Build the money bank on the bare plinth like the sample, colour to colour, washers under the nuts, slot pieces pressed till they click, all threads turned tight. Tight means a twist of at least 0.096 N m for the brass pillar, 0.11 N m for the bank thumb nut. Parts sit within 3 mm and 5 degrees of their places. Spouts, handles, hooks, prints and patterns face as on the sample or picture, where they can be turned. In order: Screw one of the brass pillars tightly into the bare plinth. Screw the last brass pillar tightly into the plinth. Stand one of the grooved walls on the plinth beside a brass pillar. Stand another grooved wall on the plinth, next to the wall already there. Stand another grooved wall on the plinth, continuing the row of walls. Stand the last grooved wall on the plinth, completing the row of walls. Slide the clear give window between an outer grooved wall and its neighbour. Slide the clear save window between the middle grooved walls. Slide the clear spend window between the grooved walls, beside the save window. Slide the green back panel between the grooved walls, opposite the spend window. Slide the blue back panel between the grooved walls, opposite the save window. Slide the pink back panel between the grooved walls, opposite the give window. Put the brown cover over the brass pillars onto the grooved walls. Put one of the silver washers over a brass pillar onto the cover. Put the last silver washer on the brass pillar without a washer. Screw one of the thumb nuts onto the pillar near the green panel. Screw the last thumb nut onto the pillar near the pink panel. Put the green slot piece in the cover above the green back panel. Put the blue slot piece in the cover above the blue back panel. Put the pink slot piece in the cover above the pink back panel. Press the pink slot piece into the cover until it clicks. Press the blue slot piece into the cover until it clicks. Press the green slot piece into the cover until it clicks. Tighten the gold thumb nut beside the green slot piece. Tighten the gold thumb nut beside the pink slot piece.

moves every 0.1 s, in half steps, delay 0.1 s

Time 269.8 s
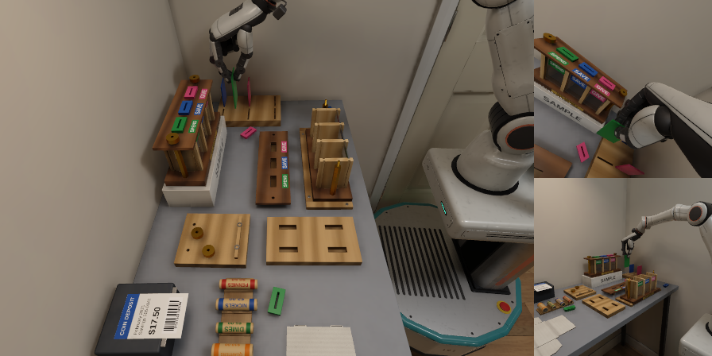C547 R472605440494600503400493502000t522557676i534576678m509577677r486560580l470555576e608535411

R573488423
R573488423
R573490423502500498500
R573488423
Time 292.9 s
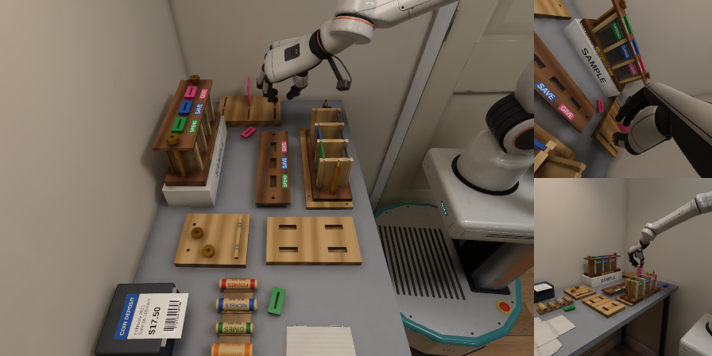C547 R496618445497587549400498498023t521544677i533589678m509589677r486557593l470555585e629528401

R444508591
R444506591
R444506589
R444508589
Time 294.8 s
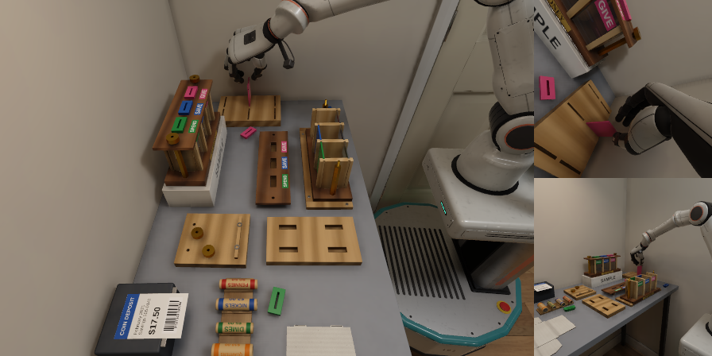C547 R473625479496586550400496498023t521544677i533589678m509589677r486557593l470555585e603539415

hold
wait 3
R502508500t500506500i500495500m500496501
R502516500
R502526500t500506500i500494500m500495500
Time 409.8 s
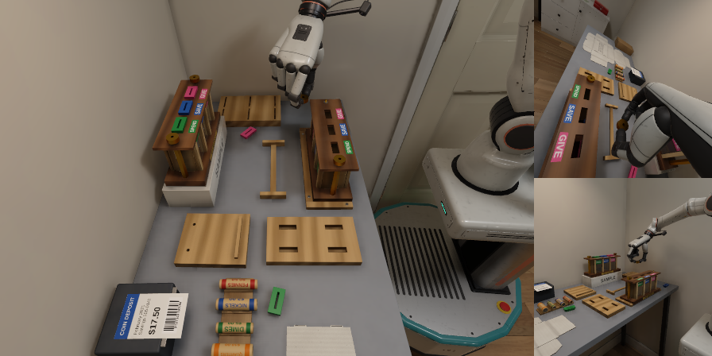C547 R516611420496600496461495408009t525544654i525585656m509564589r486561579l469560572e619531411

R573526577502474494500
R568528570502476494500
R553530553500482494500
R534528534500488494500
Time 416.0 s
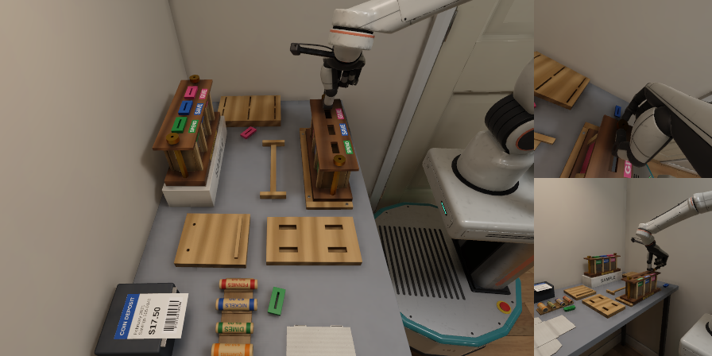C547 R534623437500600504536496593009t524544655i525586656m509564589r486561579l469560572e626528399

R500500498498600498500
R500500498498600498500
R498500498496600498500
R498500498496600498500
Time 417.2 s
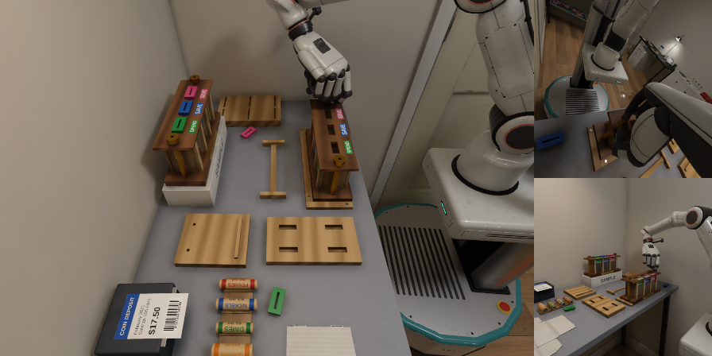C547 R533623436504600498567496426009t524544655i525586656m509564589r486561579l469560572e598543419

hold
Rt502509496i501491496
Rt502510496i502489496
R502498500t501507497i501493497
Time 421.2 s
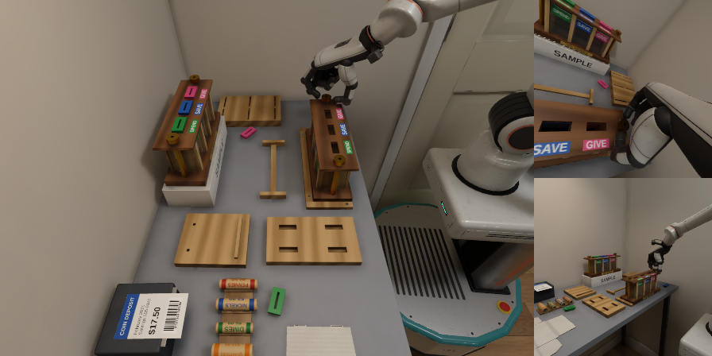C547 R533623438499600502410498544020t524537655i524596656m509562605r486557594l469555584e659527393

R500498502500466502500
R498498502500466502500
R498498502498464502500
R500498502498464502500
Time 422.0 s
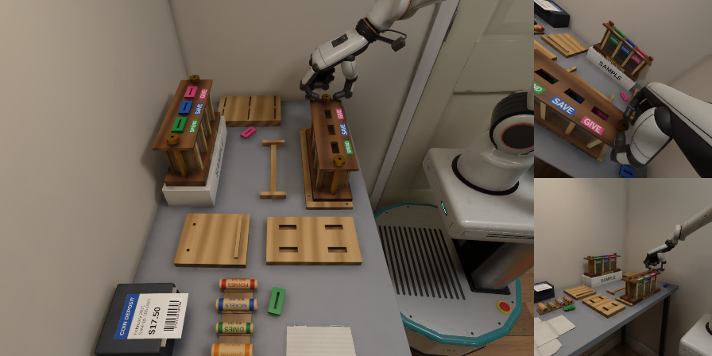C547 R533623438497600501401497490020t524537655i524596656m509562605r486557594l469555584e651526395

R500500500498444500500
R500500500498440500500
R498500500498430500500
R498500500498418498500
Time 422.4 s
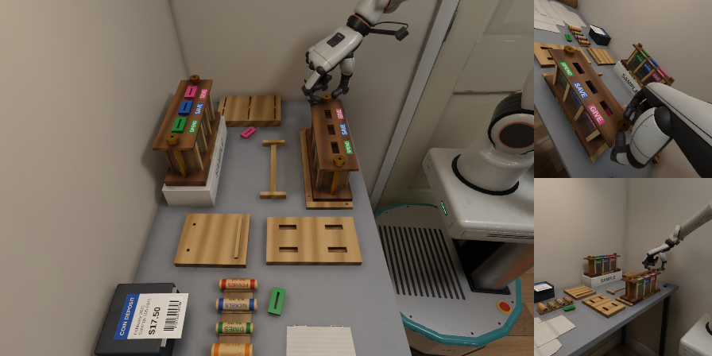C547 R532623437496600499417497445020t524537655i524596656m509562605r486557594l469555584e639526403

R500500498498410498500
R500502498498406498500
R500502498498422496500
R500502498498446494500
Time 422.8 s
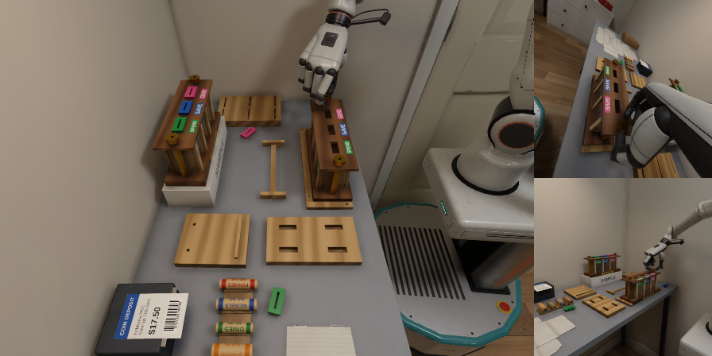C547 R532623437497600497467496406020t524537655i524596656m509562605r486557594l469555584e622531415

R502500500498472496500
R502500500
hold
R502498498500500498500
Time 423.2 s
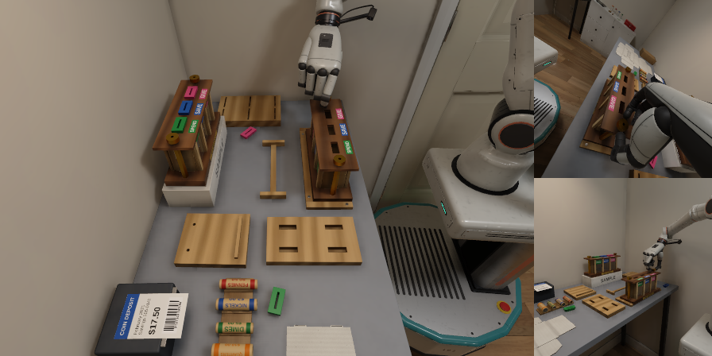C547 R532623437499600496479496402020t524537655i524596656m509562605r486557594l469555584e618533417

Rt500501500i500499500
Rt501507500i501494500
R502500500500502500500t500512500i501489501
Rt500501499i500499499
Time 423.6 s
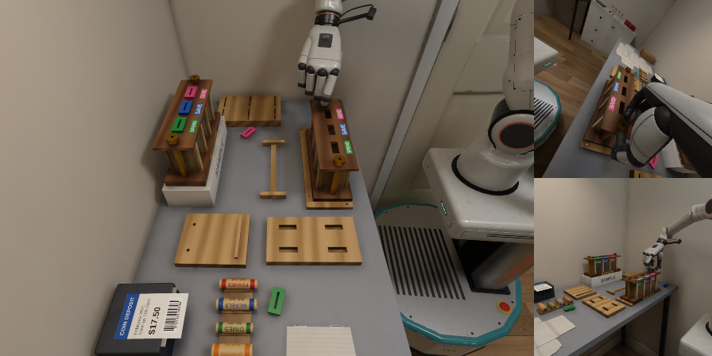C547 R532623437499600496479496402011t524543655i525590657m509562605r486557594l469555584e618533417

Rt500502498i500498498m500500497r500501497l501500497
Rt501506496i501495496m500499495r500500496l501501496
Rt501509497i501492497m500500495r500500496
R502498498500508500500t501510497i501492497m500500495r500500496l501501496
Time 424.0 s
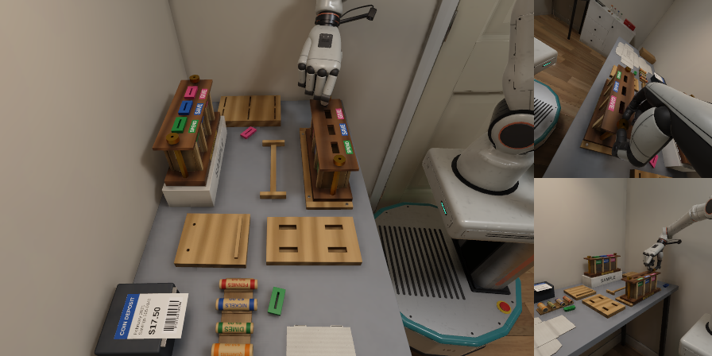C547 R532623437499600496479496402008t524545653i525588654m509561600r486557590l470556581e618533417

R502496500500520500500m500500496r500500496
R502496500500540500500t501510497i501492498m500500496r500501496l501501497
R502498500500558500500m500500496r500501496l500501497
R504498500502576502500m500500496r499501496l500501497
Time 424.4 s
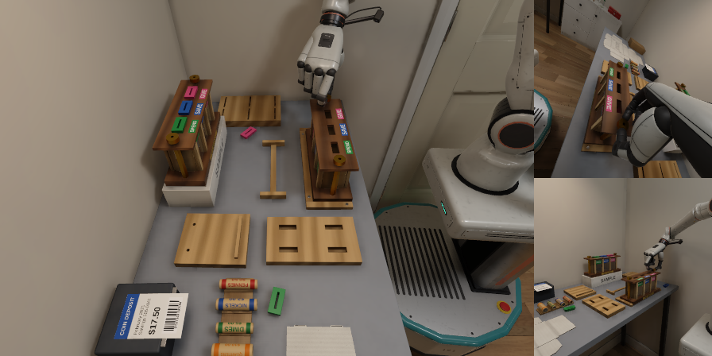C547 R532623437500600496452497412008t524545654i525587655m509562595r486558585l470558576e624530414

R504498500502588502500m500500496r499501496l500501497
R504498500502588502500
R504498500502580502500t501510496m500501497r500502498l500501498
R504498500502574504500
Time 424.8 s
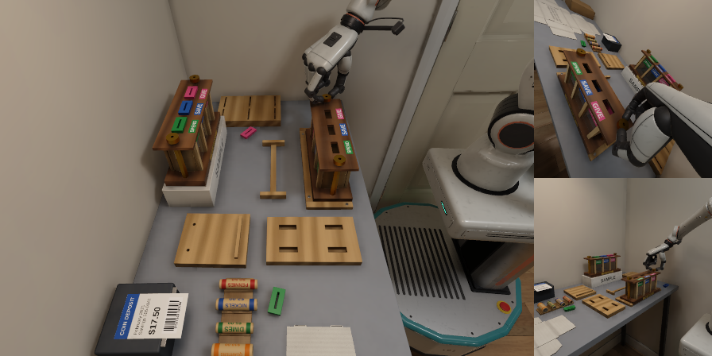C547 R532623438499600498409498458008t524545654i525587655m509562591r486559581l469559573e641526401

R502498498504562504500m500502498r500502498
R502498498504550502500
R502498498502542500500
R502500498502542500500
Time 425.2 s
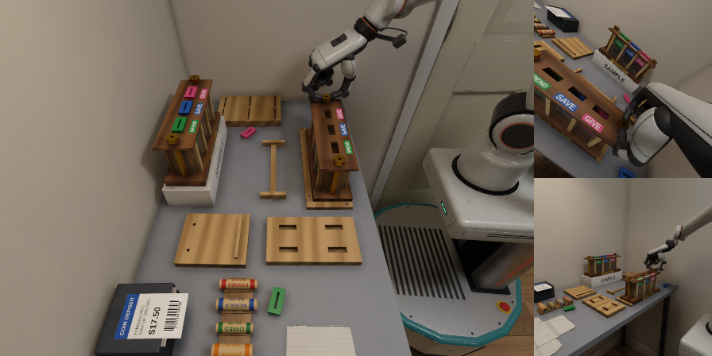C547 R533623438497600499400497498009t524545654i525588655m509564589r486560580l469559572e652526394

R502500500502542500500
R502498500502538500500
R500500498502536500500
R500500498502536500500
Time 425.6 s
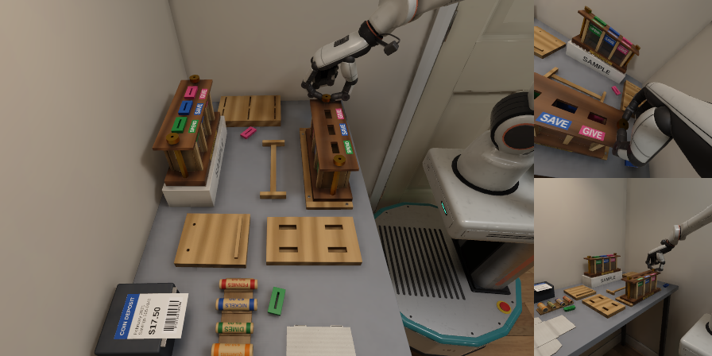C547 R533623438497600500404497528009t524545654i525587655m509564589r486560580l469559572e657527393

R502498500502534500500
R500500500502534500500
R500500500502536498500
R502498498502540498500
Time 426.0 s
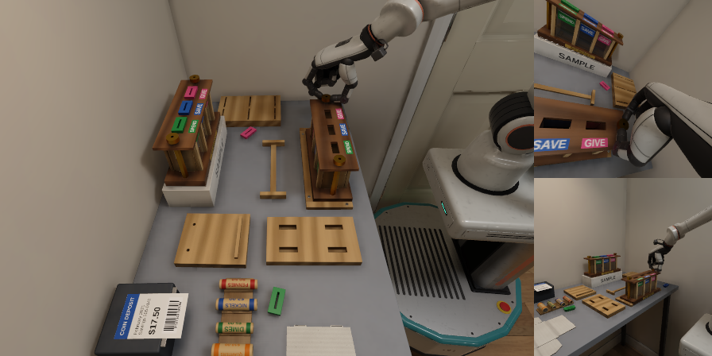C547 R533623438497600501415497552009t524546654i525588656m509564589r486560580l469559572e660527393

R500500500502542498500
R500500500502542500500
R500500500502542500500
R500500500500554498500
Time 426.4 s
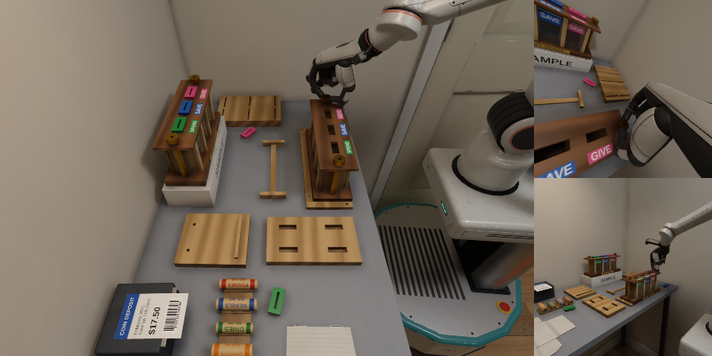C547 R534623438498600502439497579009t524546654i525588656m509564589r486560580l469559572e657527396

R500500500500572498500
R500500498500586498500
R500498498500592498500
R500498498500596496500
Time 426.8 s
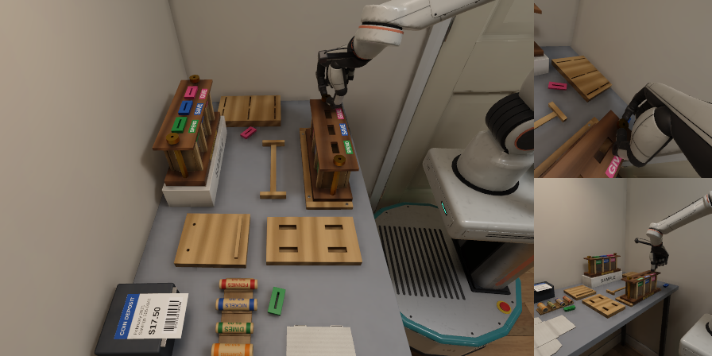C547 R534623437499600503491497600009t524545654i525588656m509564589r486560580l469559572e641526398

R500500498500598496500
R498500500500600496500
R498500500498600498500
R500500500498602498500
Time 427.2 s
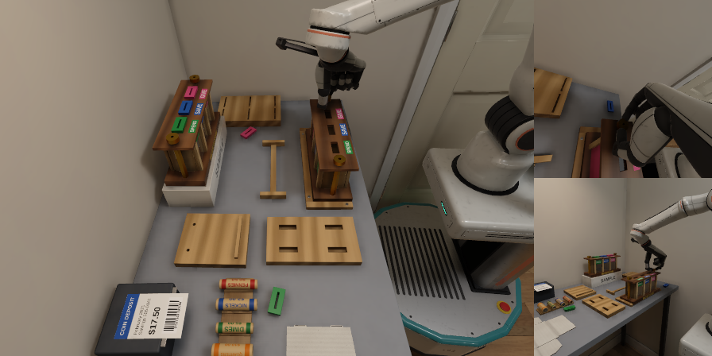C547 R534623436502600503562497578009t524545654i525588656m509564589r486560580l469559572e616531400

R500500500498600498500
R498500500498602498500
R500500502498602500500
R500500502496600500500
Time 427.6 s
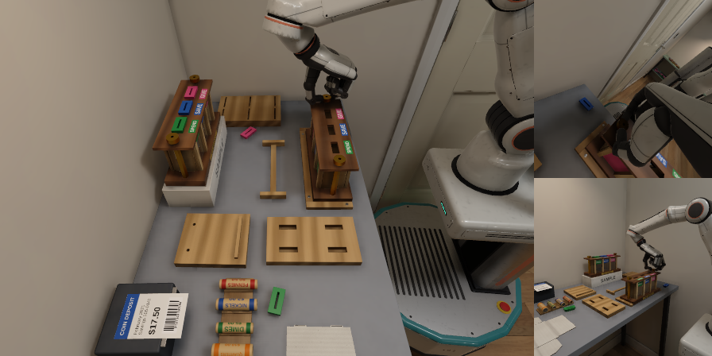C547 R533623436504600501600496504009t524545654i525587656m509564589r486560580l469559572e599540407

R500500502496600500500
R500500502498598500500
R500498502498588502500
R500498502498574502500
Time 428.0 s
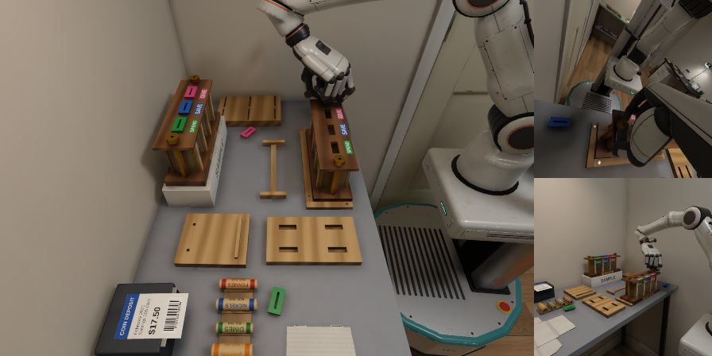C547 R533623436504600499583496445009t524545654i525587656m509564589r486560580l469559572e596544416

R502498502498554502500
R502498500498534502500
R502498500498518504500
hold
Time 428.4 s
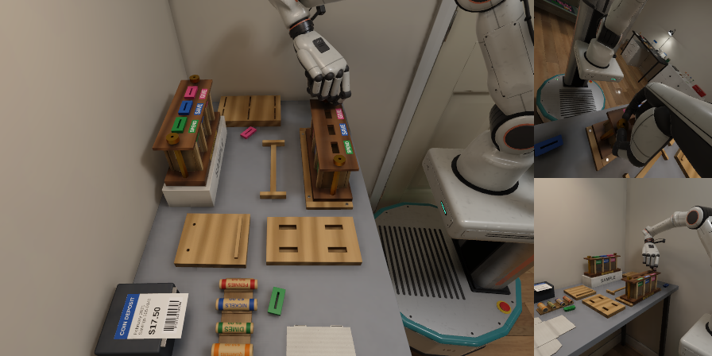C547 R532623436503600497564496423009t524545654i525587656m509564589r486560580l469559572e599542419

R504498500500500502500
hold
Rt501507498i501494498
R502498500500502500500t500502500i500499500
Rt500499500i500501500
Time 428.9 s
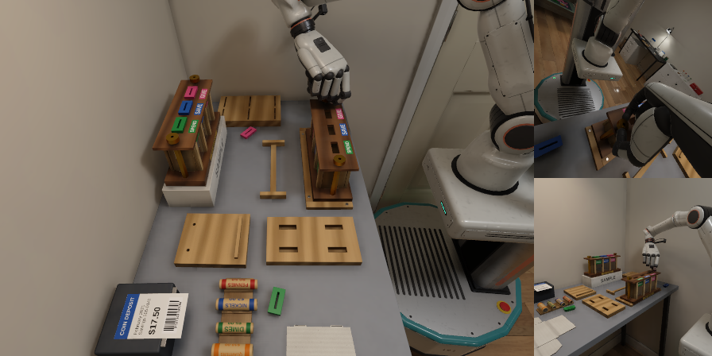C547 R532623436503600497563496423009t524545654i525588656m509564589r486560580l469559572e599542419

Rt500499500i500501500
Rt500498499i500502499
Rt500498499i500502499
R502500500500496500500t500494500i499506500m500499504r500499502l500499502
R502498498500484500500m500499508r500496505l501496504
R504498498500468500500m500499508r500498508l500499506
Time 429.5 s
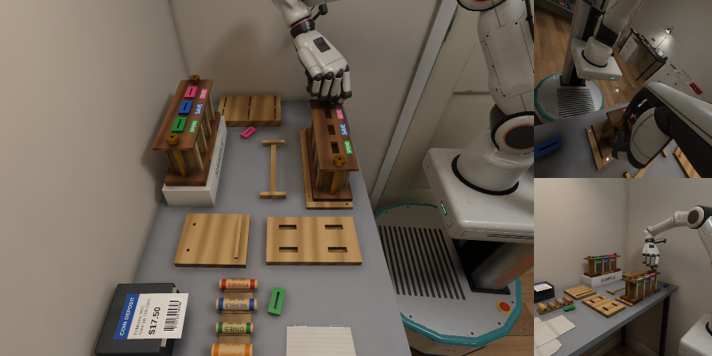C547 R533623436503600497565495424017t523539654i524593656m509563591r486559581l469559574e599543419

R504498498502450500500i500501501m500500509r500499505l500499504
R504500498502432500500m500500508r500500503
R504500498500416500500m500499507r500500503l500500502
R504500498500406498500r500500503l501500502
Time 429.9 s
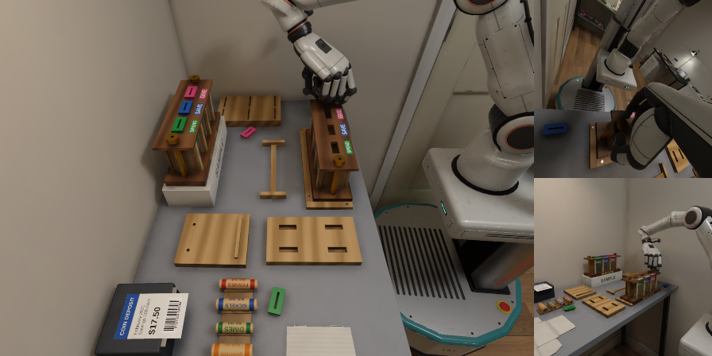C547 R533623436503600498594497467020t523537654i524596657m509562604r486557588l469557579e596543414

R504498498502402498500r500500503l501500502
R504498498504402498500r500500503l501500502
R506498500504402500500r500500503l500500502
R504498502502402500500r500500503l500500502
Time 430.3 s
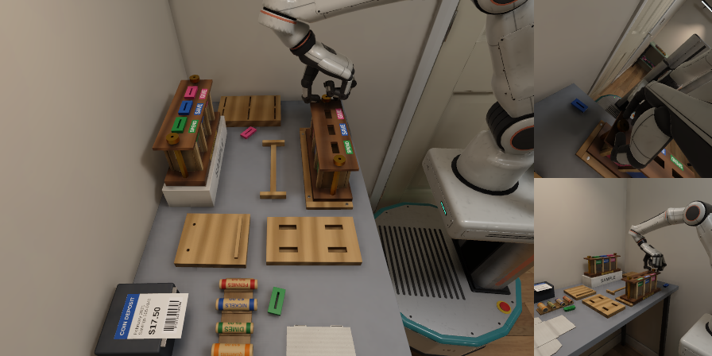C547 R534624436504600500595496531020t523537654i524596657m509561605r486557592l470557581e604537404

R504496502502402500500l500499502
R504496502502402500500
R502496502502404500500l501499501
R502498502502404502500
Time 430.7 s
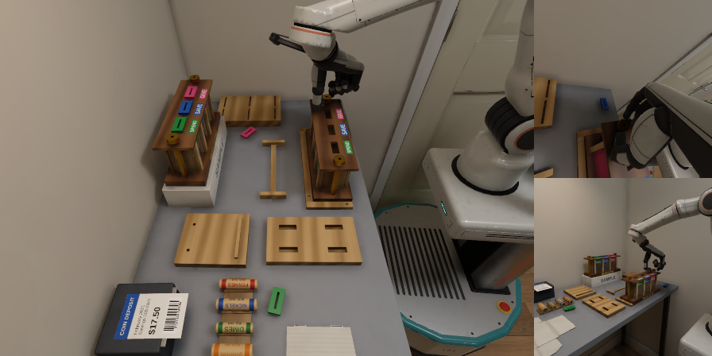C547 R534623437503600502548497587020t523537654i524596657m509561605r486557594l469556584e623529399

R502498502502402502500
R502496502500402502500
R502496500500404502500
R502496500500410504500
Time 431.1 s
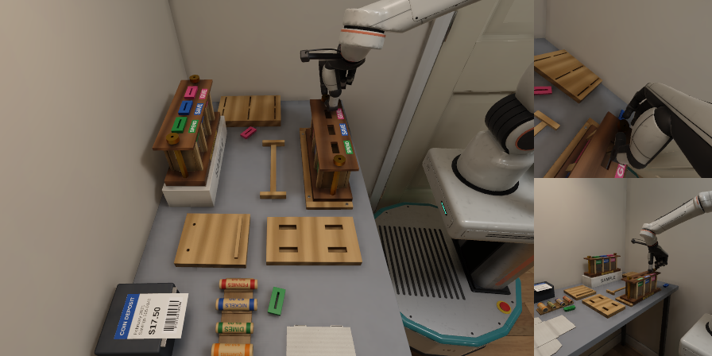C547 R534624438502600503476498597020t523537654i524596657m509561605r486557594l470555584e646526398

R502496502500428504500
R500498502500442504500
R500498500500448504500
R500498502500452504500
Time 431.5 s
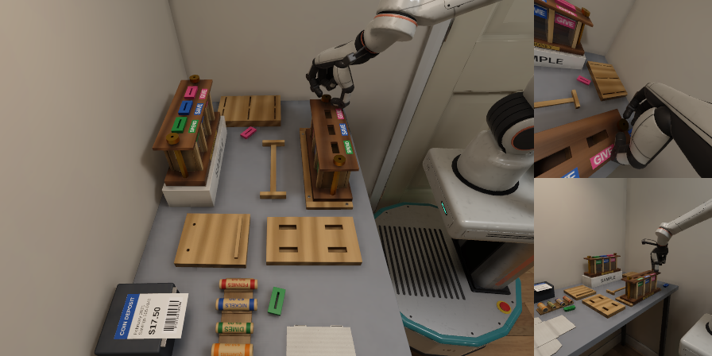C547 R534624438500600503430498571020t523537654i524596657m509561605r486557594l470555584e658527395

R500496502500458504500
R500498502498464502500
R500498502498466502500
R498498502498466502500
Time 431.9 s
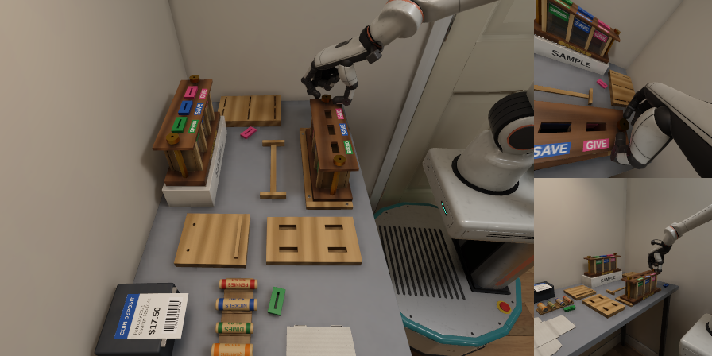C547 R533623438499600502411498546020t523537654i524596657m509561605r486557594l470555584e659527393

R498498502500466502500
R500498502500466502500
R500498500498464502500
R498498500498464502500
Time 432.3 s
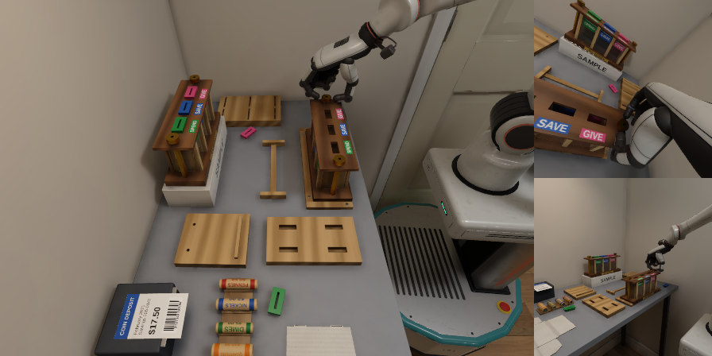C547 R533623438498600502402498521020t523537654i524596657m509561605r486557594l470555584e656527393

R498500500498464502500
R500500502498464500500
R500498502498460500500
R498498500498450500500
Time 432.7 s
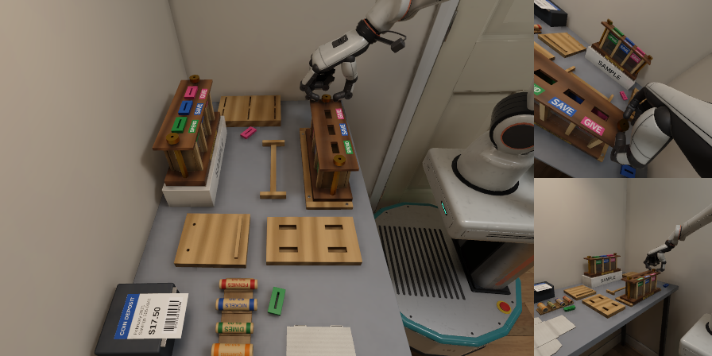C547 R533623438497600501400498492020t523537654i524596657m509561605r486557594l470555584e650526395

R498500500498444500500
R498500500498438500500
R498500500498426500500
R500500500498418498500
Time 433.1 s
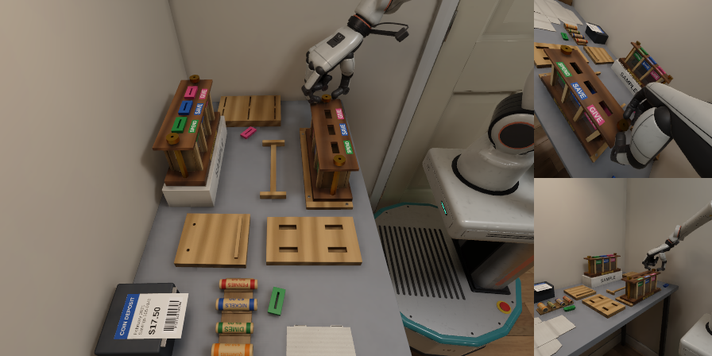C547 R532623438497600499414497449020t523537654i524596657m509561605r486557594l470555584e638526404

R500502498498410498500
R500502498498408498500
R500502498498428496500
R500500498498450496500
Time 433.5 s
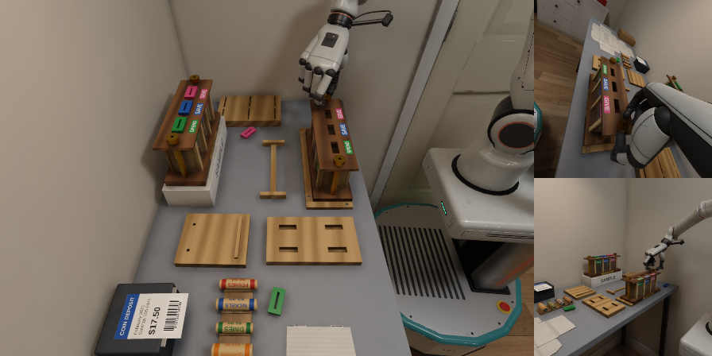C547 R532623437497600498464497407020t523537654i524596657m509561605r486557594l470555584e621531415

R500500498498474496500
hold
hold
R504498500
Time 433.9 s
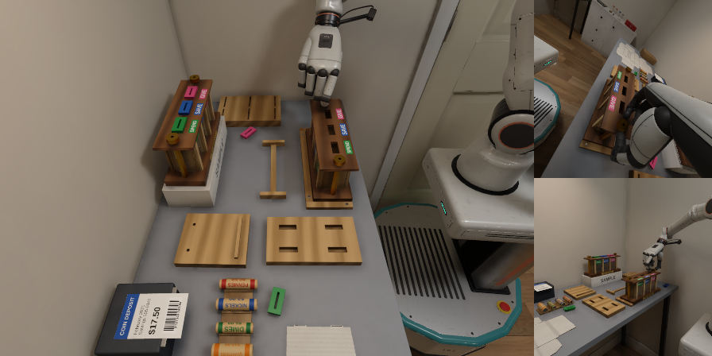C547 R532623437499600496480496402020t523537654i524596657m509561605r486557594l470555584e617533417

hold
hold
R502500500500502500500t501505501i500495500
Rt501511500i501489500
R502498500500502500500t500502500i500498499r500500499
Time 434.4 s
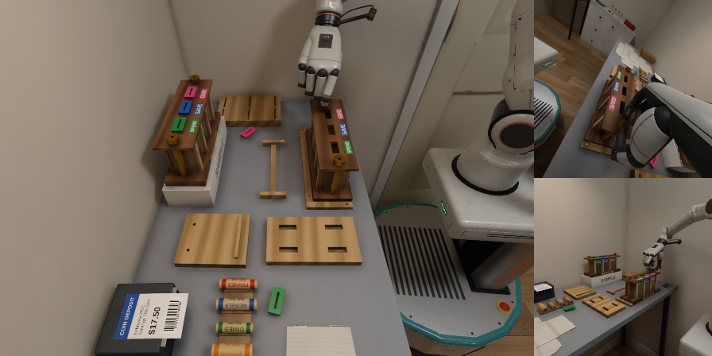C547 R532623437499600496479496402012t524542655i524590657m509561605r486557594l470555584e618533417

Rt501503498i501497498m500500497r500500497l500500498
Rt501506497i501494496m500499495r500500496l501500496
R502498498500502500500t501510496i501491496r500500496
R502498498500512500500m500500495r500500496l501501496
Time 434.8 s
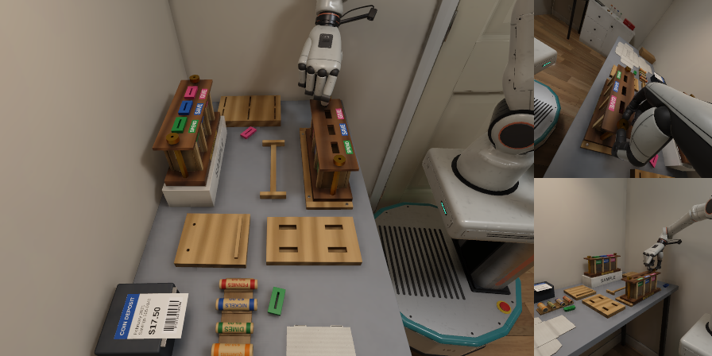C547 R532623437499600496478496403008t524544654i525588655m509561601r486557590l470556581e618533417

R502498500500524500500t501510497i502491497m500500495r499500496l501501496
R502498500500544500500m500500496r499500496
R502498500500564500500t501510497m500500496r500501496l500501497
R504498500502580502500m500500496r500501496l500501497
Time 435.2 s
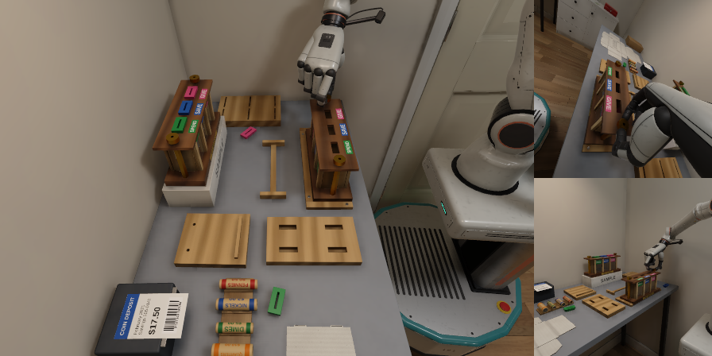C547 R532624437500600497441497419008t525545654i526587655m509561594r486557585l470557576e626530413

R504498500502588502500m500500496r500501496l500501497
R504498500502584502500m500501497r499501497
R504498500502578504500m500502498r499502498l500501498
R504498500504570504500
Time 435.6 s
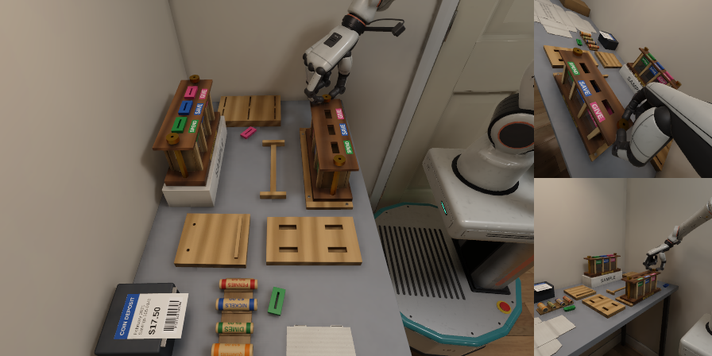C547 R532623438498600498408497462008t524545654i526587655m509562591r486559581l469558573e642526401

R502498500504558502500m500502498r500502498l500501499
R502498498502548502500
R502498500502542502500
R502498500502542500500
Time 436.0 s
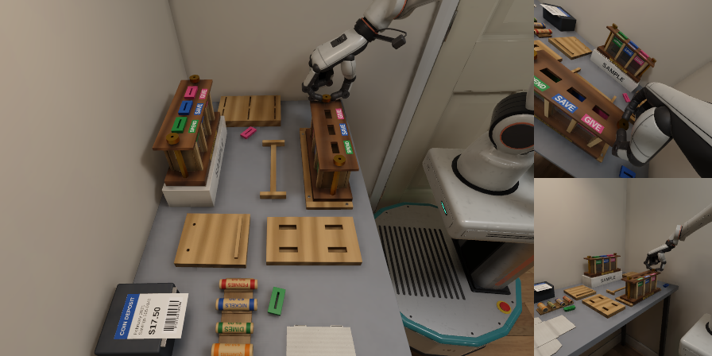C547 R533623438497600499400497500009t524545654i526588656m509564589r486560580l469559572e652526394

R502500498502542500500
R502500498502538500500
R502498500502534500500
R500500500502534500500
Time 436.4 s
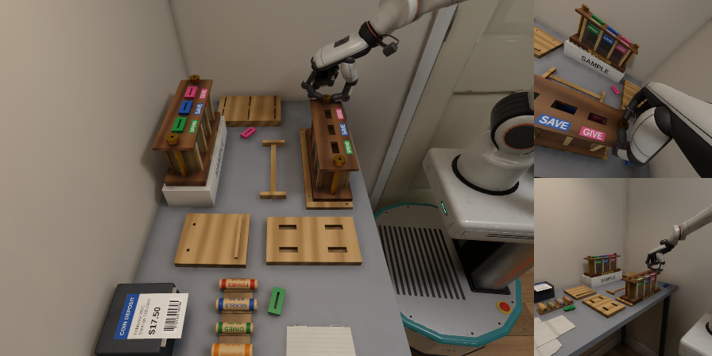C547 R533623438497600500405497532009t524545654i526588656m509564589r486560580l469559572e658527392

R500500498502534500500
R502498498502536500500
R502500500502538500500
R500500500502540498500
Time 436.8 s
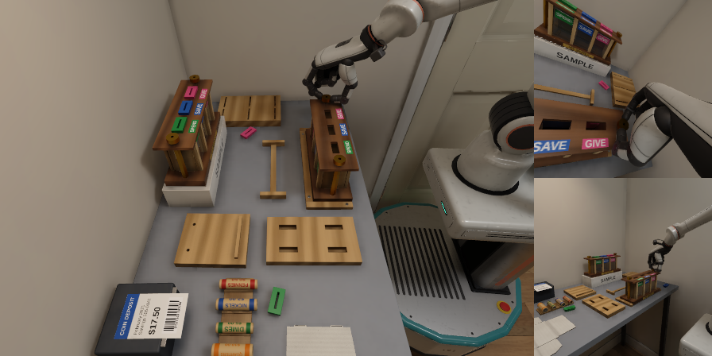C547 R534623438497600501418497557009t524545654i526588656m509564589r486560580l469559572e660527393

R500500500500542498500
R500500500502542500500
R500498500502544498500
R500500500500560498500
